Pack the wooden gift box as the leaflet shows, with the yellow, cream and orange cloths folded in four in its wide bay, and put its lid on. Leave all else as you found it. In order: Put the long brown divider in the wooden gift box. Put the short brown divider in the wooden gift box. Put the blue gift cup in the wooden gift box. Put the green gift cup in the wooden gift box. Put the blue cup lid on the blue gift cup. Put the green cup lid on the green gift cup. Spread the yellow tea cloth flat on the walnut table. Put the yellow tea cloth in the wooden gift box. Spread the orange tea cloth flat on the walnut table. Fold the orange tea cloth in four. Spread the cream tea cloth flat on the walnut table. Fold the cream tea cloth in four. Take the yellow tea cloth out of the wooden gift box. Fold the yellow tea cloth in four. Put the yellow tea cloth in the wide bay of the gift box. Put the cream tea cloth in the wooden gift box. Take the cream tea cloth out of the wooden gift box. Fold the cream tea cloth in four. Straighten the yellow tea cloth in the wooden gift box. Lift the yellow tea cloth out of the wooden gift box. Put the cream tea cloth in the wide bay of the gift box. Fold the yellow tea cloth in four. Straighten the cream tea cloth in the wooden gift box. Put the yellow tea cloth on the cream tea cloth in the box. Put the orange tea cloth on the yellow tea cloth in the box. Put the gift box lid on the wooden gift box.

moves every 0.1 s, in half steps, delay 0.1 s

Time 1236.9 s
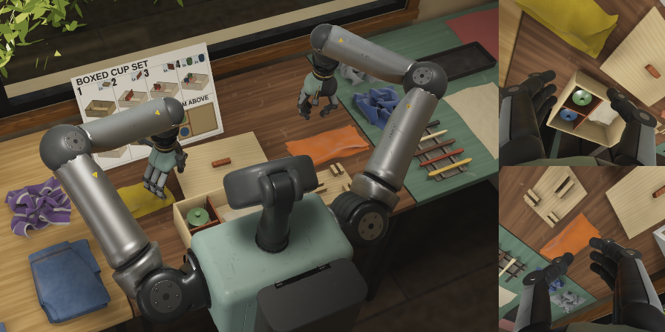C551 R567831571500600499402500519024t500478645i523520647m500520647r477520647e615747516 L462844512500600500561500580079t500549645i523453647m500452647r477452646e421745453

L433526514499530502500
L436532516499530502500
L436534516500530503500
L444532512502526501500e478536508
L451528510502522501500e470548509
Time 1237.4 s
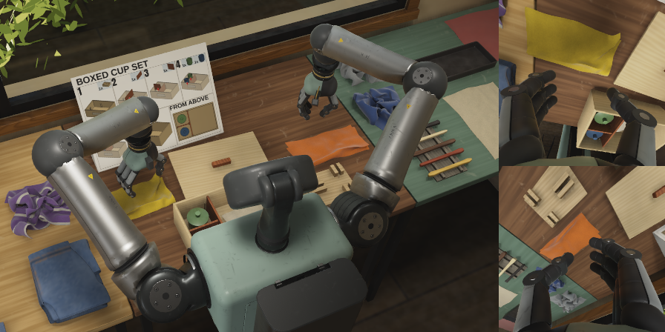C551 R567831572500600499402500519024t500478645i523520647m500520647r477520647e615747516 L443852517499600499582502557079t500549645i523452647m500452647r477452646e416751453

L458524508500520503500e483534509
L465518508499516502500
L475514506500512500500
L485508503502508501500e492516504
L490504500502504501500
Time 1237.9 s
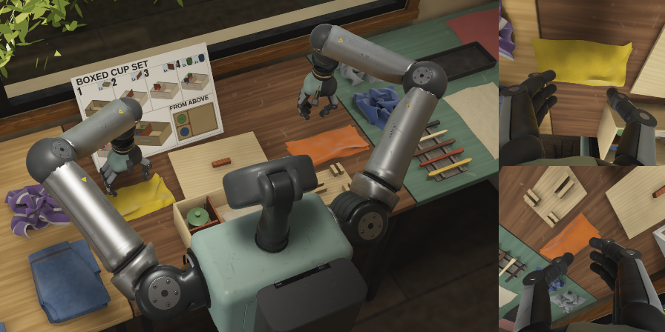C551 R566831571500600500402500519024t500478645i523520647m500520647r477520647e615747516 L434857520499600499590502544079t500549645i523452647m500452647r477452646e413756454

hold
hold
hold
hold
L500504497
L500510497
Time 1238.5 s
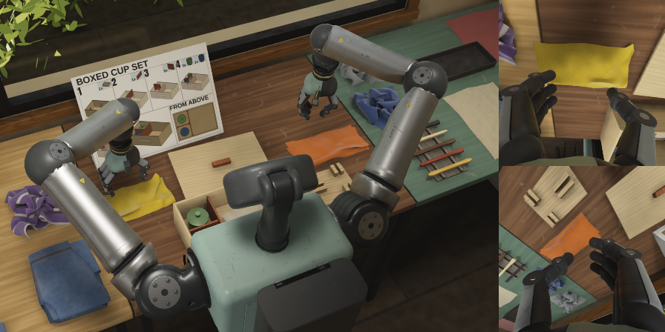C551 R567831571500600499402500519024t500478645i523520647m500520647r477520647e615747516 L433858520498600499591502542079t500549645i523452647m500452647r477452646e412757454

L500518497
L498524499
L497532498
L497538498e493534512
L497540498e489542511
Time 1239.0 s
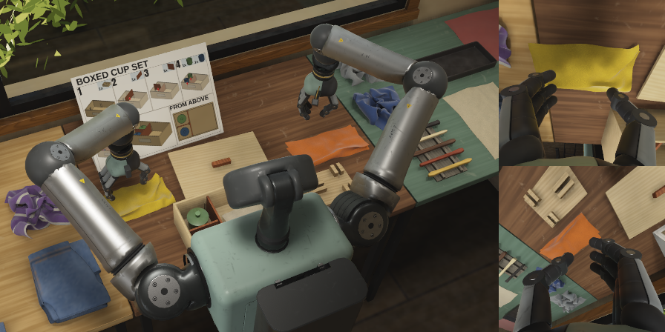C551 R567831571500600500402500519024t500478645i523520647m500520647r477520647e615747516 L432865520498600499591502542079t500549645i523452647m500452647r477452646e411762456

L497542498e491540511
L497540498
L500538497
L500534497
L500530497
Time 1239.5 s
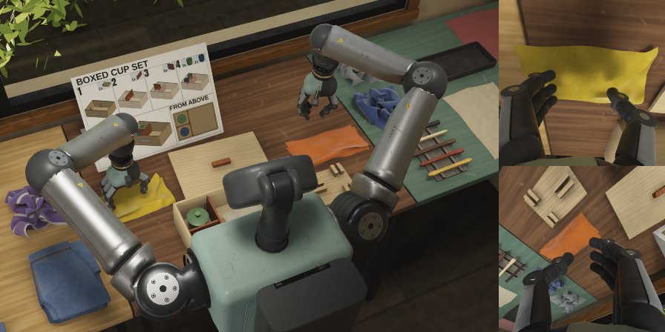C551 R566831571500600500402500519024t500478645i523520647m500520647r477520647e615747516 L432876520498600499591502542079t500549645i523452647m500452647r477452646e409771458

L498524499
L500520497
L500514497
L500510497
hold
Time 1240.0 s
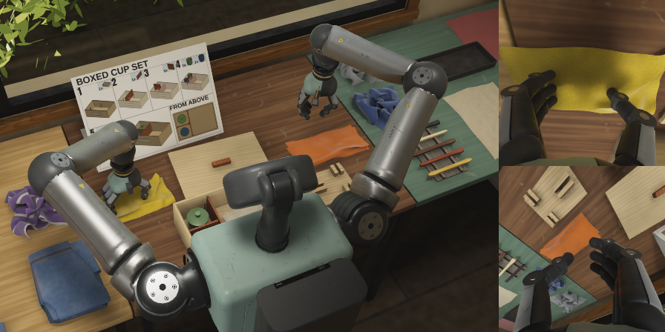C551 R567831571500600500402500519024t500478645i523520647m500520647r477520647e615747516 L432882520498600499591502542079t500549645i523452647m500452647r477452646e409774459

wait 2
Lt500496500i500503500m500504500r500504500
Lt500492500i500507500m500507500r500507500
Lt500489500i500510500m500510500r500510500
Lt500489500i500512500m500512500r500512500
Lt500490500i500512500m500512500r500512500
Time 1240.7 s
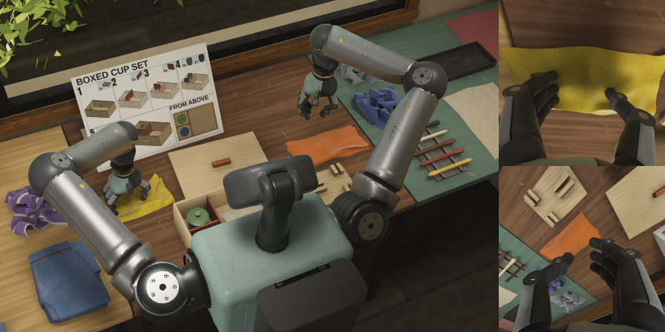C551 R567831571500600500402500519024t500478645i523520647m500520647r477520647e615747516 L432882520498600499591502542066t500543645i523459647m500459647r477459646e409774459

Lt500489500i500512500m500512500r500512500
Lt500488500i500512500m500512500r500512500
Lt500488500i500512500m500512500r500512500
Lt500488500i500505500m500505500r500505500
Lt500495500i500505500m500505500r500505500
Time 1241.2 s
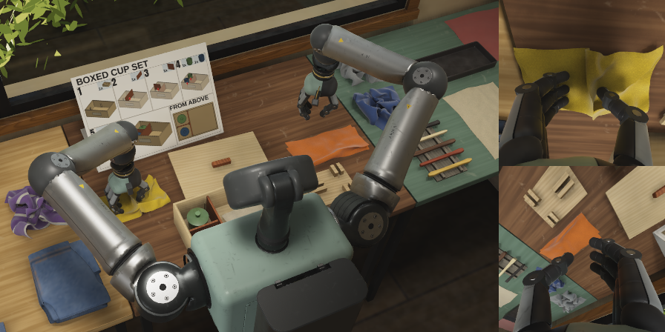C551 R567831571500600500402500519024t500478645i523520647m500520647r477520647e615747516 L432882520498600500591502542036t500530645i523476647m500476647r477475647e409774459

Lt500495500r500503500
Lt500499500i500501500m500501500r500501500
Lt500495499i500503499m500502499r500502499
Lt500492498i500504499m500504499r500504499
hold
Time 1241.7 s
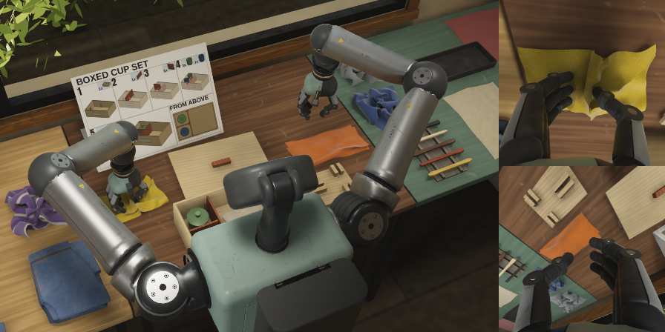C551 R567831571500600499402500519024t500478645i523520647m500520647r477520647e615747516 L432882520498600500591502542026t500523644i523480646m500480646r477479646e409774459

Li500503499
Lt500495499i500503500m500503500r500503500
hold
Lt500499500
hold
Lt500501501
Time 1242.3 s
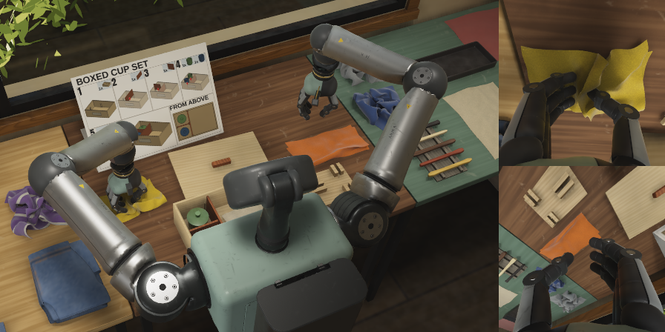C551 R567831571500600500402500519024t500478645i523520647m500520647r477520647e615747516 L432882520498600499591502542017t500519644i523483646m500483646r477482646e409774459

Lt500502501
Lt500502501m500499500r500499500
Lt500502501r500499501
Li500500501
Lt500502501
Lm500500501
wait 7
Lt500498500i500502500m500502500r500502500
Lt500495499i500503499m500504499r500503499
Lt500493498i500504499m500505499r500504499
Lt500493498i500504499r500504499
Li500504499m500503499r500504499
Lt500496499m500503499
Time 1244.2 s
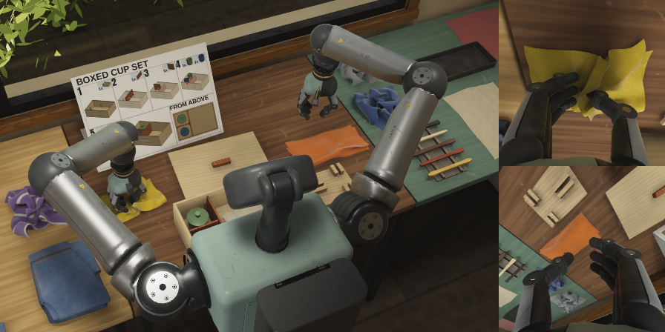C551 R567831571500600499402500519024t500478645i523520647m500520647r477520647e615747516 L432883520498600499591502542008t500513643i523487646m500487646r477486646e409774459

hold
Lt500497499i500502500r500502500
Lm500503499
hold
Li500502500r500502500
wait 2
Lt500497499m500504499
hold
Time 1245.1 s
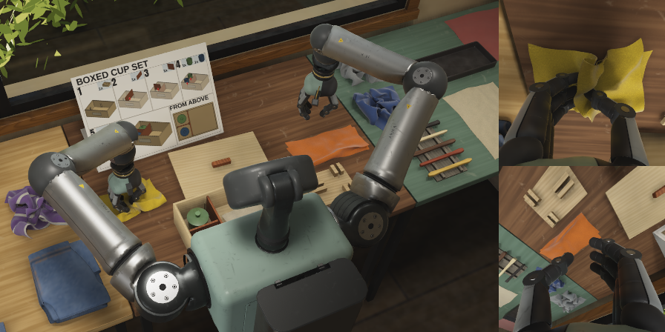C551 R567831571500600500402500519024t500478645i523520647m500520647r477520647e615747516 L432883520498600499591502542006t500512643i523490645m500488646r477489645e409774459

hold
Lt500496499
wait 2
L498498499i500502500r500501500
L498492499m500504499
L500484497
L500476497r500502499
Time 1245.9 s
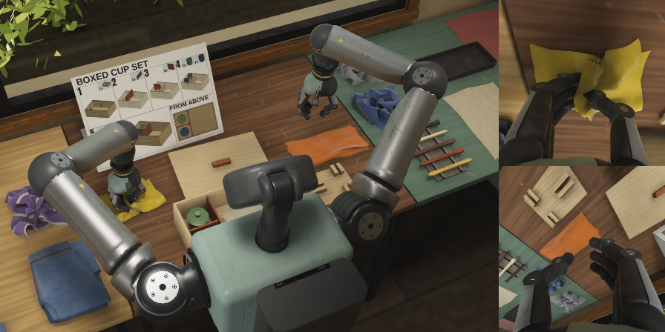C551 R566831571500600499402500519024t500478645i523520647m500520647r477520647e615747516 L432881520498600499591502542003t500510643i523492646m500489646r477490645e409773459

L500468497t500497499m500504499
L501464498i500501500
L501462498r500501500
L501460498
L501460498t500497499i500501499r500501500
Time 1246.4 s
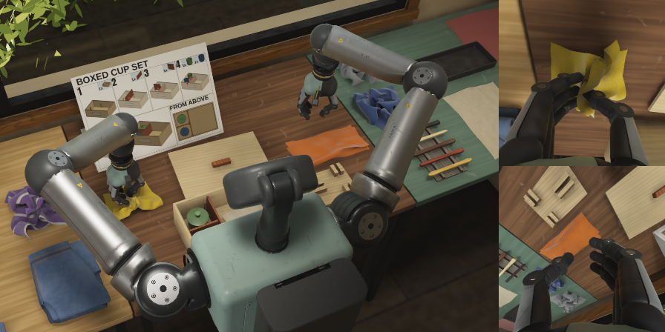C551 R567831571500600499402500519024t500478645i523520647m500520647r477520647e615747516 L432872520498600499591502542001t500509642i523492646m500491646r477491645e409768457

L500462497
L500462497
L500462497
L500460497
L500460497
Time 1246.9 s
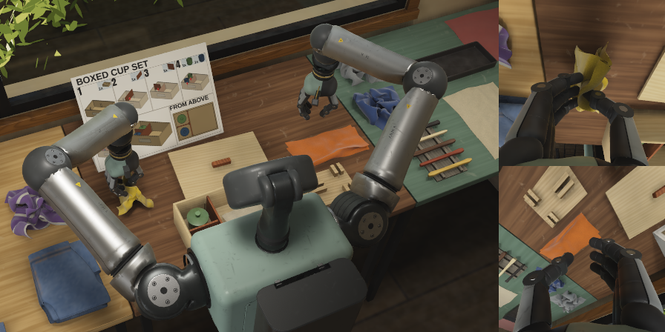C551 R567831571500600499402500519024t500478645i523520647m500520647r477520647e615747516 L432861520498600499591502542001t500509642i523493645m500490646r477492645e410762454

L500460500
L500462497
L500462497
L500460497e512476497
L500464497
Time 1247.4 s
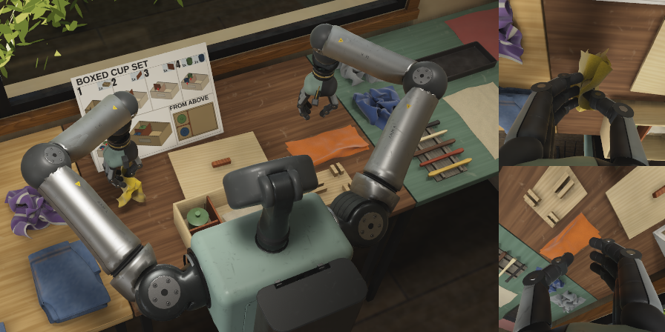C551 R566831571500600499402500519024t500478645i523520647m500520647r477520647e615747516 L432851520498600499591502542001t500509642i523493645m500490646r477492645e411756452

L501466498
L500472497
L500478497
L500484497
L500488497
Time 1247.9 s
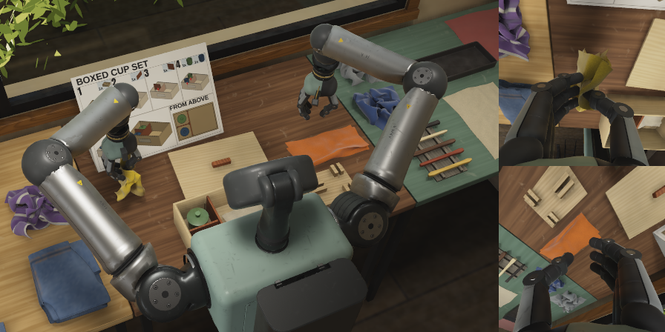C551 R567831571500600500402500519024t500478645i523520647m500520647r477520647e615747516 L432844520498600499591502542001t500509642i523493645m500490646r477492645e412753451

L500492497
hold
hold
hold
hold
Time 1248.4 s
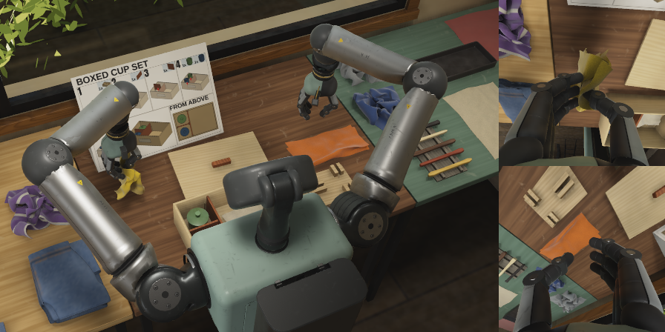C551 R567831571500600499402500519024t500478645i523520647m500520647r477520647e615747516 L432843520498600499591502542001t500509642i523493645m500490646r477492645e413753450

hold
hold
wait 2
L508492496
L517486495
L525476497e519480505
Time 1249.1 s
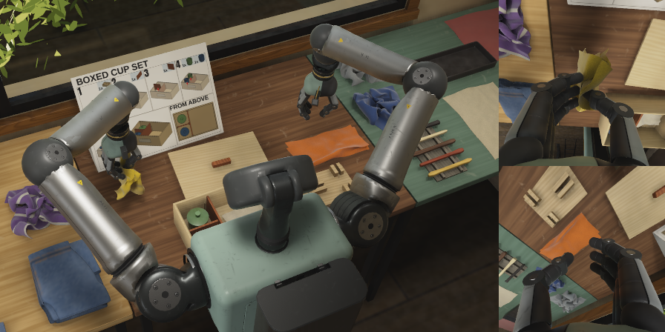C551 R566831571500600499402500519024t500478645i523520647m500520647r477520647e615747516 L433842520498600499591502542001t500509642i523493645m500490646r477492645e413752450

L534470496e528468504
L543466493e526470503
L551468490
L557474489500500497500
L561480487
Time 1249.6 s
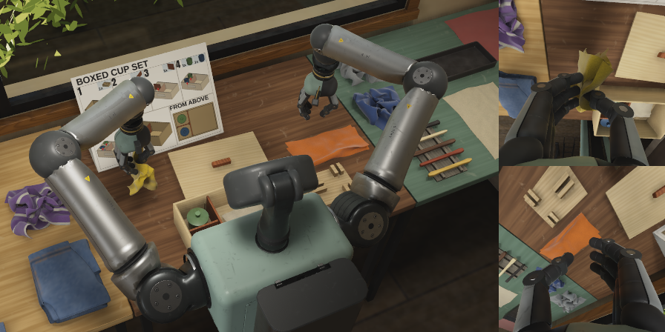C551 R567831571500600500402500519024t500478645i523520647m500520647r477520647e615747516 L444835519498600499591502542001t500509642i523493645m500490646r477492645e419745451

L562488486500500497500
L564494484502500497500
L565496482502498497500
L565496482501498496500
L565496482
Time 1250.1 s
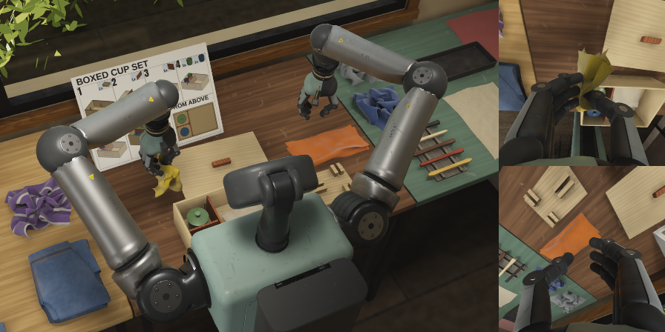C551 R567831571500600499402500519024t500478645i523520647m500520647r477520647e615747516 L462832515500600500590500543001t500509642i523493645m500490646r477492645e422744453

L565496482
L568496482501500496500
L565498482e522496515
L565498482502500497500
L565496482502500497500
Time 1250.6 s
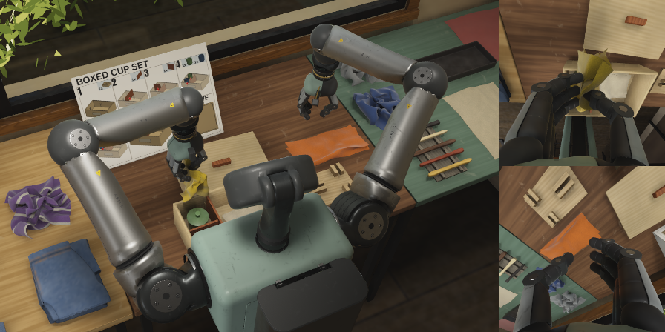C551 R567831571500600499402500519024t500478645i523520647m500520647r477520647e615747516 L480832511502600501590497543001t500509642i523493645m500490646r477492645e428743457

L565494482
L565496482500498497500
L566496484501498496500
L564496487501500496500
L563498491501500496500
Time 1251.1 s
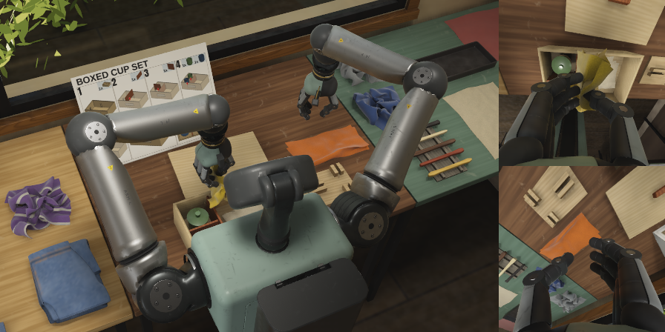C551 R567831571500600499402500519024t500478645i523520647m500520647r477520647e615747516 L499831507505600502590494544001t500509642i523493645m500490646r477492645e436743463

L565498498502500494500
L563500507502500494500
L561500513504500495500
L562502516504500495500
L562502516503500492500
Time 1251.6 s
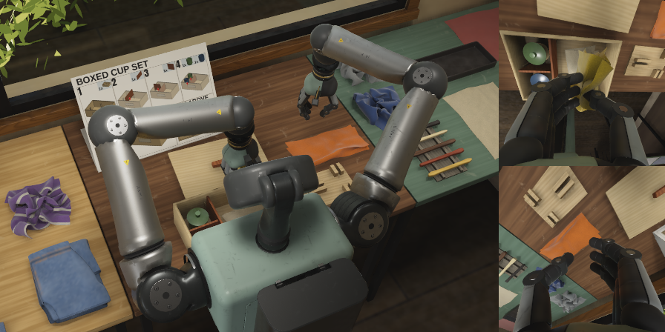C551 R567831571500600500402500519024t500478645i523520647m500520647r477520647e615747516 L515831508509600504589490544001t500509642i523493645m500490646r477492645e445744468

L564500515503500492500
L564500515504500495500
L562502516504500495500
L560502517503500492500e546506513
L554500515e543504511
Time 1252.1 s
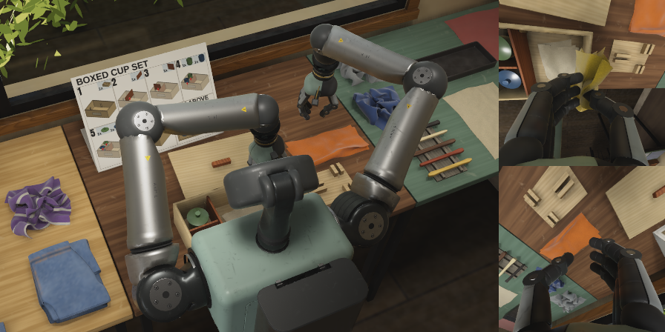C551 R567831571500600500402500519024t500478645i523520647m500520647r477520647e615747516 L535832514514599507589484544001t500509642i523493645m500490646r477492645e460746474

L547500512504500495500
L539500508504500495500
L533500506
L525500504502500497500
L516500502
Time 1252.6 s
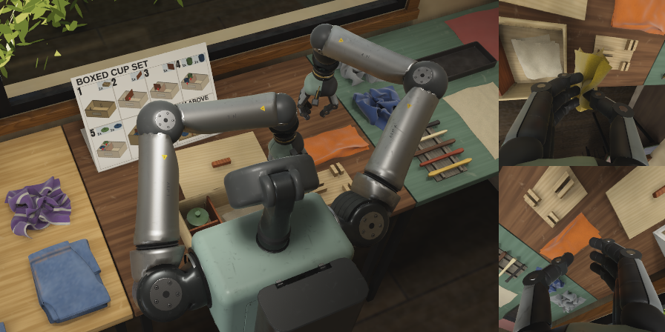C551 R567831571500600500402500519024t500478645i523520647m500520647r477520647e615747516 L547833518518598508588480543001t500509642i523493645m500490646r477492645e468748476

L507498501
hold
hold
hold
hold
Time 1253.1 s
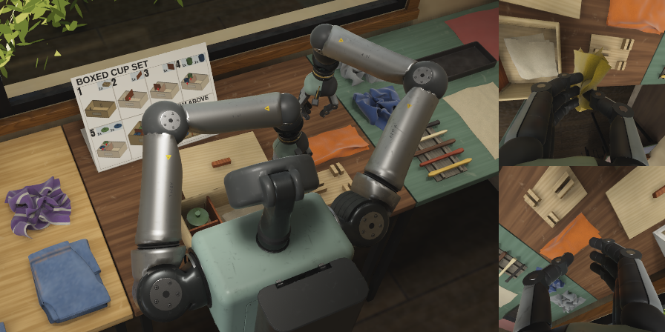C551 R567831571500600499402500519024t500478645i523520647m500520647r477520647e615747516 L548833518518598509588479543001t500509642i523493645m500490646r477492645e469748476

hold
hold
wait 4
L500502497
L500508497
L500516497501500498500
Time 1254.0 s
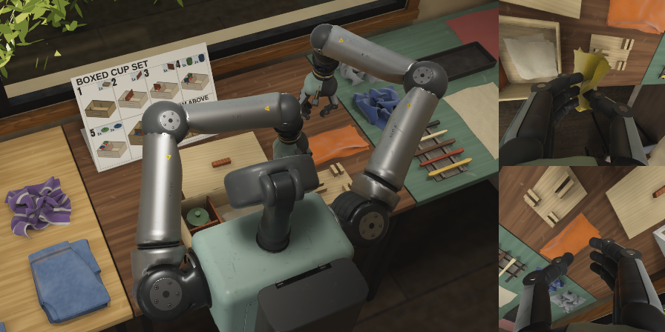C551 R567831571500600500402500519024t500478645i523520647m500520647r477520647e615747516 L548833518518598509588479543001t500509642i523493645m500490646r477492645e469749477

L500520497
L500526497501500498500
L501530496501500498500
L501534496502500497500
L501532496
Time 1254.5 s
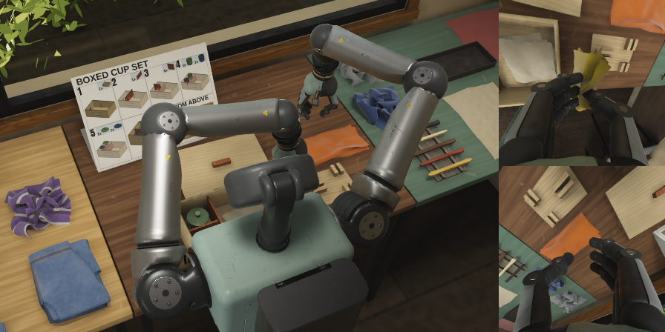C551 R567831571500600499402500519024t500478645i523520647m500520647r477520647e615747516 L549841518520598510588478543001t500509642i523493645m500490646r477492645e468753479

L497530495501500496500
L491528493
L483524489502500497500
L477520487504500495500
L476520486502500494500
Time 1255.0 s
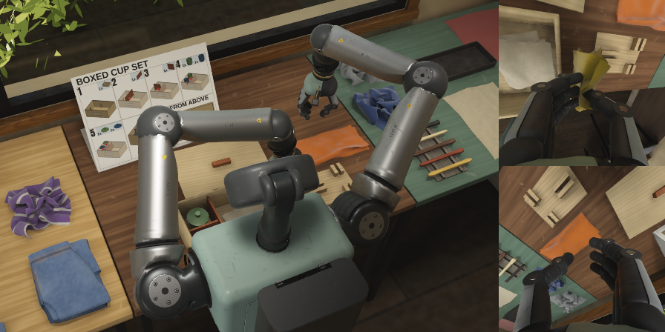C551 R567831571500600499402500519024t500478645i523520647m500520647r477520647e615747516 L547849517523597511587474542001t500509642i523493645m500490646r477492645e462758481

L474520487502498494500
L474522485
L474520485502500497500
L476520486502500497500
L474520485501500496500
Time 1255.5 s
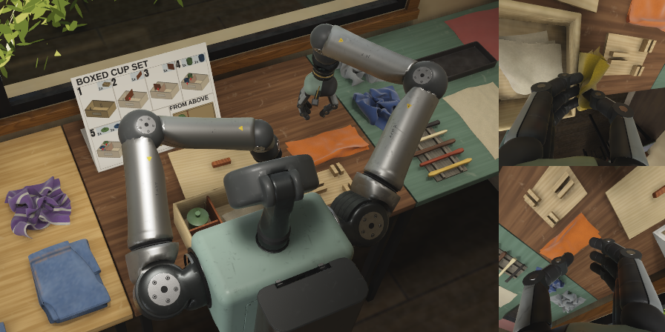C551 R567831571500600499402500519024t500478645i523520647m500520647r477520647e615747516 L540855514527595514585470542001t500509642i523493645m500490646r477492645e452762481

L474520485
L473518486502500497500
L474520485
L474520485501500498500
L476520486
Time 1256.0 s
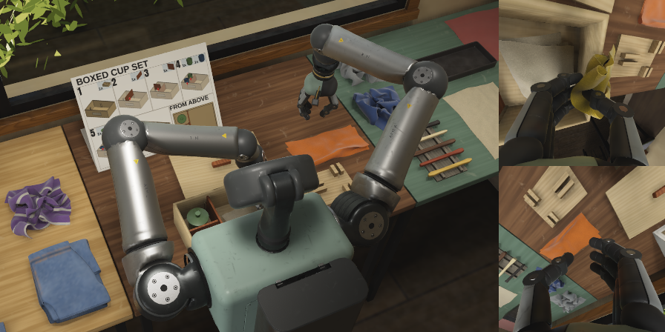C551 R567831571500600500402500519024t500478645i523520647m500520647r477520647e615747516 L533861510530594515585467542002t500509642i523492645m500489646r477492645e444765480

L476520486
L476522486
L477522487r500501500
L477522487501500498500
L476522486i500501500e479510494
